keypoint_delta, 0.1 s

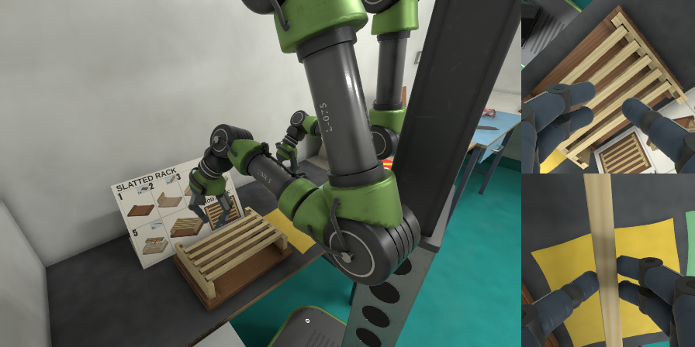R 97 577 955, 1 100 1, 87 -1 49, 11, tips 0 -15 144, 12 14 146, -12 13 146. L -137 463 553, 1 100 0, -99 1 13, 22, tips 0 20 145, 12 -19 146, -12 -19 146. Base. Camera 734, -1 51 86, 100 2 0

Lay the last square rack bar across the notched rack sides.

R472501424513499497483500498t500511495i500490496m500490496 L500500500504500500496500501t500500500i500501500m500501500 B500500500
